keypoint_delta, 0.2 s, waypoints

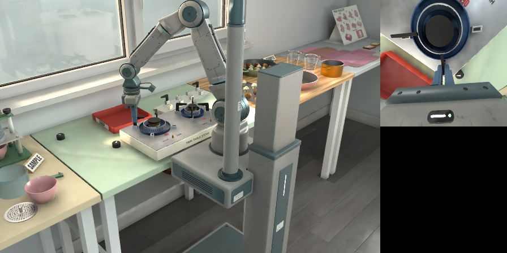R -248 691 1481, 1 100 0, -4 0 -100, 5. Base. Camera 795, -1 44 90, 100 1 0

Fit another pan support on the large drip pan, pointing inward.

R500503499500499497501499507 B500500500
